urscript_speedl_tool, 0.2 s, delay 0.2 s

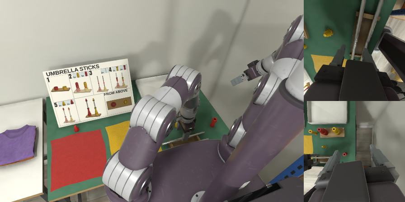R 465 629 742, -24 87 43, 87 0 49, 94. L 194 847 570, 0 100 0, 32 0 -95, 54. Base. Camera 1680, 4 74 68, 100 -5 0

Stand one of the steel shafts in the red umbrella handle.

speedl(in_tool([0.000, 0.000, 0.000, 0.00, 0.00, 0.00]), a=5) # right
rq_move(0) # right
speedl(in_tool([-0.002, 0.001, 0.001, 0.00, 0.00, 0.00]), a=5) # left
rq_move(107) # left
set_base([0.000, 0.000, 0.00])
